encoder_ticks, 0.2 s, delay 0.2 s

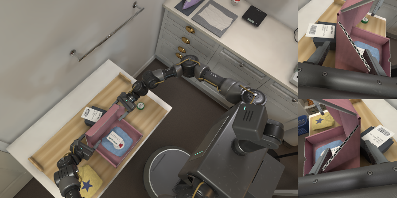R joints 68 16 -91 78 -25 5 -118, 590 94 1016, 15 84 -53, 99 -16 4, 77. L joints 74 54 -102 77 -23 41 -132, 589 287 1015, 17 -83 -52, -98 -19 -3, 77. Torso joints 874. Base. Camera 285 370 2136, 18 -39 -91, -78 -62 11
2826,2227,1014,2937,1764,2106,700,77,2890,2659,892,2929,1786,2513,550,77,874,0,0,2048

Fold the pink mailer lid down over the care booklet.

2822,2190,1014,2926,1767,2081,709,72,2879,2653,906,2981,1796,2456,572,72,874,0,0,2048
